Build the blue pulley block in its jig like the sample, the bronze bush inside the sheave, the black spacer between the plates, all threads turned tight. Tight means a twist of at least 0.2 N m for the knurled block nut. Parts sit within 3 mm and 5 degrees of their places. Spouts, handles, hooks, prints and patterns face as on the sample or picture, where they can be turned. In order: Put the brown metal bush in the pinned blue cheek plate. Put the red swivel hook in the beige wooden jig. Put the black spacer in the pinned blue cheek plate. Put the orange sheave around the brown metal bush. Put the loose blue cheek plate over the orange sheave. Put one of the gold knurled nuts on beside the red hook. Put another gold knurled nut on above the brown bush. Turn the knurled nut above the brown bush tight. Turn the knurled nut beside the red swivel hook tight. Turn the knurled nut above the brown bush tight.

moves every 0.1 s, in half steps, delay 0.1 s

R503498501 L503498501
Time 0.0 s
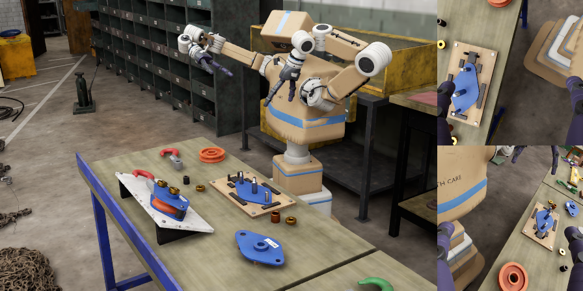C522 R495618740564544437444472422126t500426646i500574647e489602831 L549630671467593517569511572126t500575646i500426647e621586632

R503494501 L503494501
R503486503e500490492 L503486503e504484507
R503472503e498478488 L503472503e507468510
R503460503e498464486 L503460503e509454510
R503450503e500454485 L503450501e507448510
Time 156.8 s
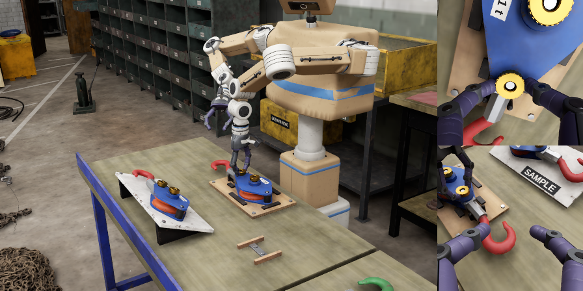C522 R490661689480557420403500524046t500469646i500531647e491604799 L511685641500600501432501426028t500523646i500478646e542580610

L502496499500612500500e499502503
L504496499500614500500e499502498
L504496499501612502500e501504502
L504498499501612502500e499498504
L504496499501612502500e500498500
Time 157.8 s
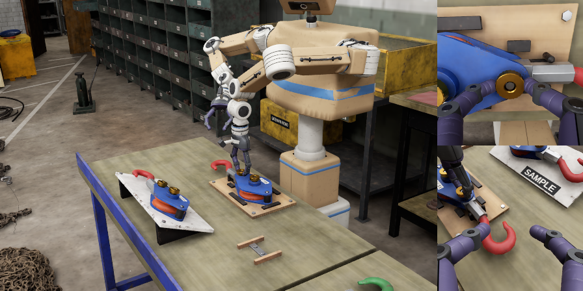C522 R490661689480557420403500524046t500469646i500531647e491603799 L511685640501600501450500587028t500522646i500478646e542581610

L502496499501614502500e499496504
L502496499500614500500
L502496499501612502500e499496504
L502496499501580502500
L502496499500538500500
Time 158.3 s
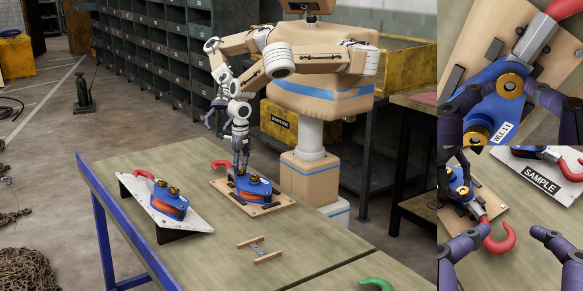C522 R490661689480557420403500524046t500469646i500531647e491603799 L511685640500600500553500585028t500523646i500478646e542579611

L502496499500510500500
hold
Lt500488496i500519493
Lt500494498i500509497
Lt500501500i500499500
Lt500502500i500497500
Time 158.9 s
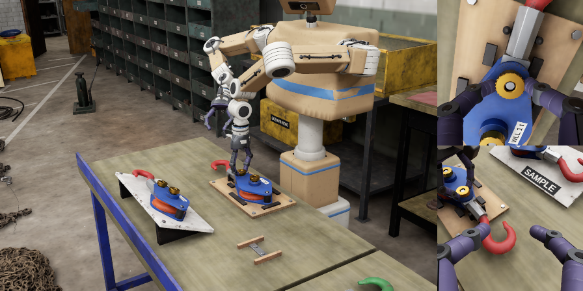C522 R490661689480557420403500524046t500469646i500531647e491603799 L511685640500600500566500575029t500523646i500478646e542579611

Lt500504500i500495500
Lt500505500i500494500
Lt500505500
Lt500502500
L504498499500498500500
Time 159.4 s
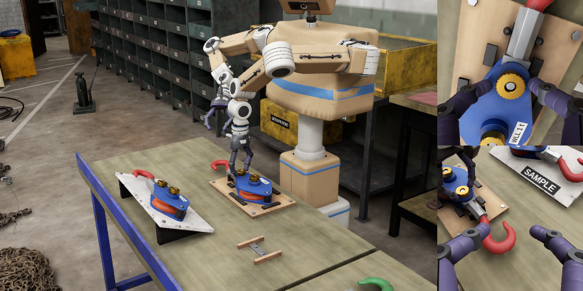C522 R490661689480557420403500524046t500469646i500531647e491603799 L511685640500600500566500575042t500530646i500471646e542579611

L504498499500464500500
L504498499500418500500
L504498499500386500500
L504498499500376500500
L504498499500374500500
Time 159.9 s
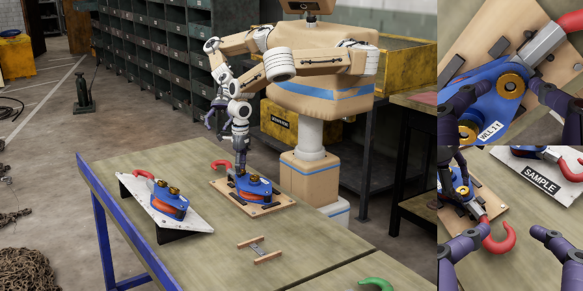C522 R490661689480557420403500524046t500469646i500531647e491603799 L511685640500600500514500599043t500530646i500470646e543582609

L502498499500376500500
L502498499500376500500
L504498501500378500500
L504498499500412500500
L504498499500458500500
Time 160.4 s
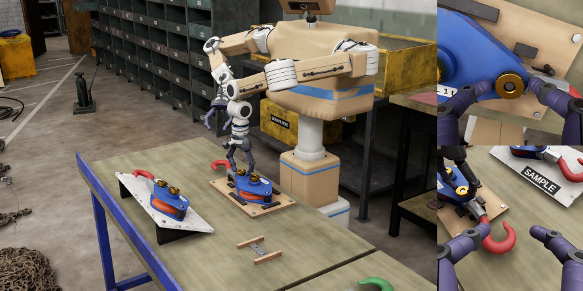C522 R490661689480557420403500524046t500469646i500531647e491603799 L511685640500600500420500560043t500530646i500470646e544590606

hold
hold
L503496501t500498500i500502500
L503496503t500495500i500505500
Lt500495500
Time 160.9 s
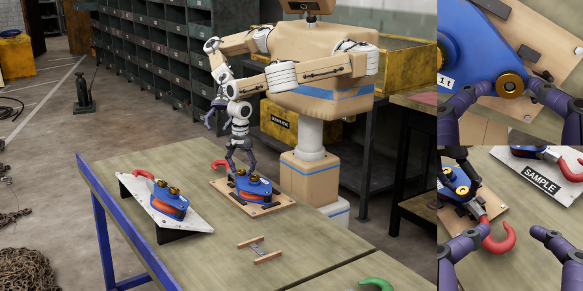C522 R490661689480557420403500524046t500469646i500531647e491603799 L511685641500600500414500552041t500529646i500471646e544591605

L504496501t500495500i500505500
Lt500495500i500505500
L504498499500504500500t500495500i500505500
L504498499500528500500t500496499i500506499
L504498499500554500500t500487495i500519493
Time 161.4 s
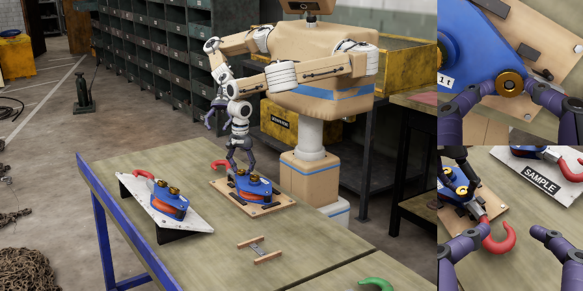C522 R490661689480557420403500524046t500469646i500531647e491603799 L511685641500600500416500554030t500523647i500476647e544591606

L504498499500568500500t500479491i500531486
L502498499500570500500t500477490i500534484
L502496499501572502500t500476490i500534484
L502496499501572502500t500477490
L502496499501572502500
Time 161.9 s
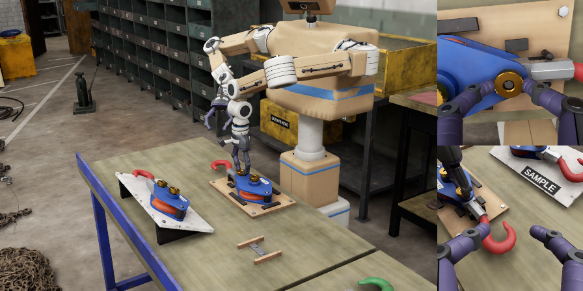C522 R490661689480557420403500524046t500469646i500531647e491603799 L511685641500600500461500592027t500521646i500477646e543588607

L502496499500570500500
L502496499500570500500
L500496500501572502500
L500496500501574502500
L500496500501568502500
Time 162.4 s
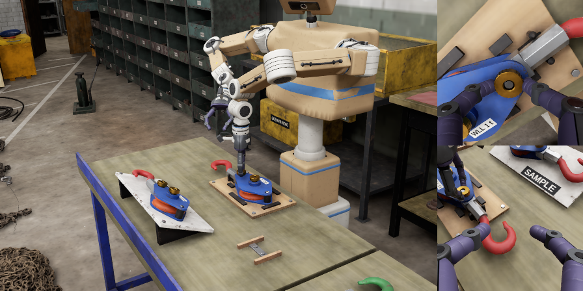C522 R490661689480557420403500524046t500469646i500531647e491603799 L511685641500600500521500598027t500521645i500477646e543584609

L503496501500544500500
L504496501500520500500
L504498499500488500500
hold
hold
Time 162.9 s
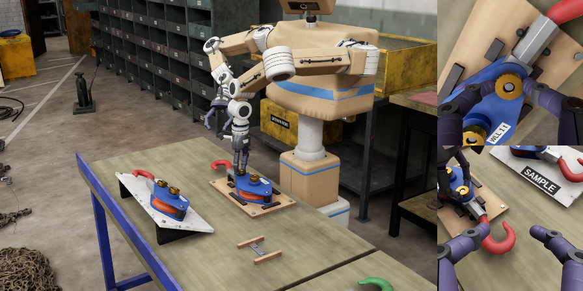C522 R490661689480557420403500524046t500469646i500531647e491603799 L511685641500600500538500592027t500521645i500477646e542582610

hold
hold
L504498499500514500500
L504498499500524500500
L504496499501528502500
L504498499501524502500
